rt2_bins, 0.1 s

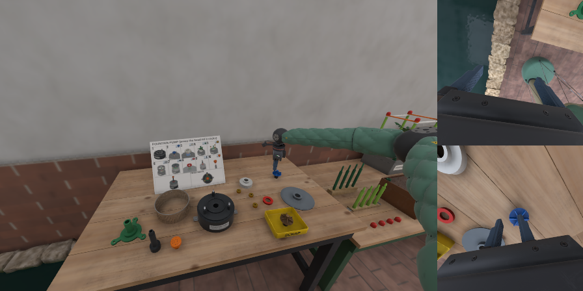R 865 -539 98, 0 0 -100, 86 -50 0, 32. L 386 578 342, 0 0 -100, 0 -100 0, 110. Base. Camera 148 -18 641, 88 -19 -44, -21 -98 0

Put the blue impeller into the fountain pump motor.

0 129 124 121 128 128 128 182 128 128 128 128 128 128 0 128 128 128
